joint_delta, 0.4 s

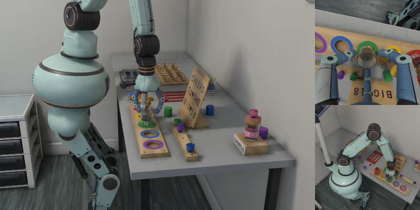R joints 57 37 119 17 20 -142, 209 -359 72, 0 0 -100, 34 94 0, 60, tips 0 -38 146, 33 19 146, -33 19 146. Torso joints 290. Base. Camera 41 -1600 594, 15 92 -37, 99 -16 1

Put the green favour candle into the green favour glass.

R471464475461554532491t500503500i497499500m503499500 B500500500
